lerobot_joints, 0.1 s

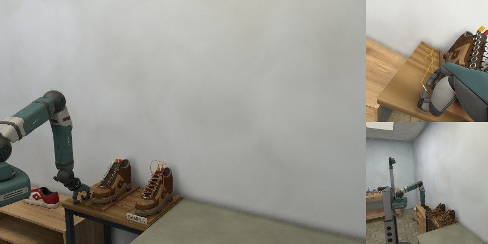R joints -16 64 117 -39 20, 515 159 -5, 0 21 -98, 100 1 0, 8, tips 18 31 106, 18 63 108, 6 43 74. Torso joints 750. Camera -510 -1370 876, 74 62 -25, 64 -77 0
{"j1.pos": -16.2, "j2.pos": 63.7, "j3.pos": 116.6, "j4.pos": -39.0, "j5.pos": 19.6, "grip.pos": 8, "thumb_x.pos": 17.6, "thumb_y.pos": 30.6, "thumb_z.pos": 106.0, "index_x.pos": 17.7, "index_y.pos": 62.9, "index_z.pos": 107.7, "middle_x.pos": 6.2, "middle_y.pos": 43.3, "middle_z.pos": 74.3, "t1.pos": 749.9}

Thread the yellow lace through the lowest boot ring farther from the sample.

{"j1.pos": -16.2, "j2.pos": 64.0, "j3.pos": 116.3, "j4.pos": -39.1, "j5.pos": 19.6, "grip.pos": 4, "thumb_x.pos": 17.6, "thumb_y.pos": 35.6, "thumb_z.pos": 106.0, "index_x.pos": 18.7, "index_y.pos": 57.9, "index_z.pos": 107.7, "middle_x.pos": 6.2, "middle_y.pos": 43.3, "middle_z.pos": 74.4, "t1.pos": 749.6}
